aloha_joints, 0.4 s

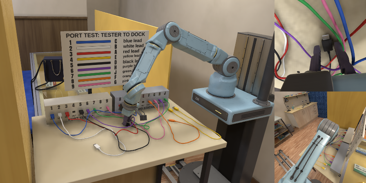R joints 9 61 26 85 -65 49 83, 672 34 24, 13 -16 -98, -78 -62 -1, 29. Torso joints 589. Base. Camera 1057 973 599, -39 -84 -38, -91 41 5
[0.156, 1.056, 0.448, 1.484, -1.129, 0.851, 1.451, 0.40, 0.589, 0.000, 0.000, 0.000]

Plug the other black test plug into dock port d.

[0.155, 1.075, 0.445, 1.479, -1.139, 0.840, 1.464, 0.40, 0.589, 0.000, 0.000, 0.000]
